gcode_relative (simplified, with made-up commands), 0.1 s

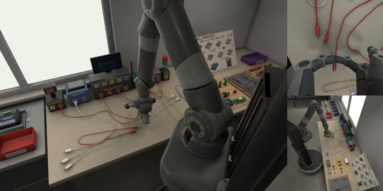R 401 -203 45, 10 -10 -99, 67 -73 15, 0, tips 0 -12 158, 30 104 172, 0 8 160, -30 105 172. Base. Camera 54 460 816, 35 -69 -63, -90 -44 -2

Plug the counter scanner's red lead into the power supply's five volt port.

G91 G1 X19.9 Y-4.0 Z1.6 A-0.2 B-0.5 C8.1 S0.5
M100 (ring) 0.0 -1.0 0.2
